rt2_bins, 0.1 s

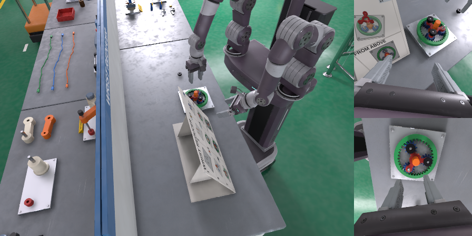R 324 -184 135, 2 1 -100, 100 -5 2, 46. L 315 49 113, 33 -62 -71, -88 -47 0, 90. Base. Camera 872 593 974, -30 -56 -77, -85 52 -4

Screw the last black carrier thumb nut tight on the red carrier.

0 126 117 129 128 129 143 129 128 128 128 128 128 128 11 128 128 128
